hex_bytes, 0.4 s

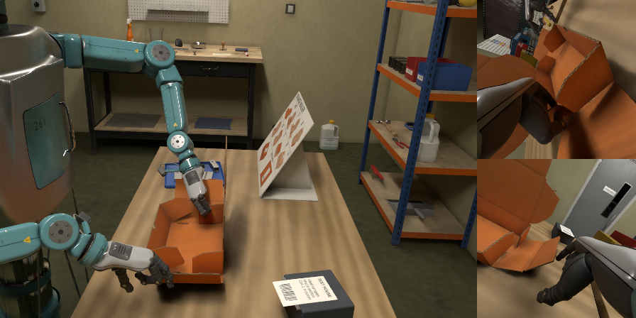R -164 590 738, 25 94 24, 97 -24 -9, 50, tips 15 2 125, 15 91 126, 6 43 75. L -66 624 1089, 41 91 1, -19 8 98, 0, tips 17 -36 106, 19 -50 108, 6 -45 62. Base. Camera 657, 1 38 93, 100 -4 0

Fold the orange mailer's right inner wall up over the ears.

7F88047F08008008007B2800800800800800800800800800800800800800800800FFF800800800800800800800800800800800800
